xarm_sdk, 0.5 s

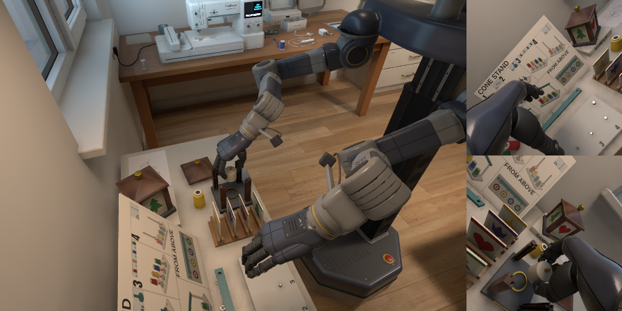R 596 -108 122, 7 -6 -100, 100 -1 7, 31, tips 15 23 124, 24 68 126, 6 68 125, -10 42 56, -22 41 51. L 652 241 231, 0 0 -100, -92 40 0, 96, tips 15 12 123, 21 -106 124, 4 -106 125, -12 -107 122, -28 -104 102. Camera 834 446 728, -31 -68 -67, -90 43 -2
right.set_servo_cartesian([596.1, -107.9, 122.3, 176.2, 3.3, 89.4])
right.set_gripper_position(270)
right.move_thumb(15.1, 22.6, 124.3)
right.move_index(23.8, 68.4, 125.5)
right.move_middle(5.8, 67.9, 125.4)
right.move_ring(-10.4, 42.1, 56.5)
right.move_little(-21.8, 40.9, 51.2)
left.set_servo_cartesian([652.0, 241.2, 230.9, -180.0, 0.0, -113.5])
left.set_gripper_position(850)
left.move_thumb(15.1, 12.0, 123.1)
left.move_index(21.1, -105.7, 124.2)
left.move_middle(4.0, -106.2, 125.3)
left.move_ring(-12.5, -106.9, 121.5)
left.move_little(-28.1, -104.4, 102.2)

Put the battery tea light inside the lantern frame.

right.set_servo_cartesian([596.5, -108.6, 58.2, 176.1, 3.3, 89.4])
right.set_gripper_position(141)
right.move_thumb(16.2, 37.8, 121.2)
right.move_index(22.5, 60.0, 123.6)
right.move_middle(5.8, 60.9, 123.3)
right.move_ring(-10.2, 42.0, 56.6)
right.move_little(-21.0, 40.2, 51.5)
left.set_servo_cartesian([652.0, 241.3, 230.8, -180.0, 0.1, -113.5])
